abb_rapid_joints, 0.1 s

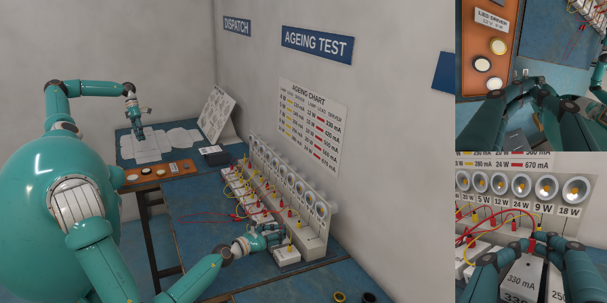R joints 16 33 -7 101 -22 -17 134, 606 -326 85, 100 5 -4, 6 -99 16, 6, tips 0 -11 143, 12 13 145, -12 12 145. L joints 70 113 -63 104 -41 77 -87, 360 395 230, -2 -51 -86, -3 -86 51, 0, tips 0 5 144, 12 -3 146, -12 -3 146. Torso joints 461. Base. Camera 36 -984 824, 44 78 -45, 86 -51 -3
T_ROB_R: MoveAbsJ [16.4,32.5,-7.0,100.6,-22.0,-16.6,134.4], vmax, fine, tool0;
T_ROB_R: g_MoveTo 6.2;
T_ROB_R: Set_thumb [0.0,-11.2,143.4];
T_ROB_R: Set_index [11.5,12.5,145.2];
T_ROB_R: Set_middle [-11.5,11.7,145.4];
T_ROB_L: MoveAbsJ [70.2,112.9,-62.6,104.3,-40.6,77.4,-87.2], vmax, fine, tool0;
T_ROB_L: g_MoveTo 0.0;
T_ROB_L: Set_thumb [0.0,5.4,144.4];
T_ROB_L: Set_index [11.5,-2.8,145.9];
T_ROB_L: Set_middle [-11.5,-2.6,146.2];
Set_torso [461.4];
Set_base [0.0,0.0,0.0];

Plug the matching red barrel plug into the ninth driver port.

T_ROB_R: MoveAbsJ [16.4,31.7,-6.8,99.9,-22.5,-16.0,134.2], vmax, fine, tool0;
T_ROB_R: g_MoveTo 0.0;
T_ROB_R: Set_thumb [0.0,-4.2,140.4];
T_ROB_R: Set_index [11.5,6.9,143.3];
T_ROB_R: Set_middle [-11.5,5.0,142.9];
T_ROB_L: g_MoveTo 0.5;
T_ROB_L: Set_thumb [0.0,4.1,144.4];
T_ROB_L: Set_index [11.5,-2.5,145.1];
T_ROB_L: Set_middle [-11.5,-2.2,145.6];
Set_base [0.0,0.1,0.0];
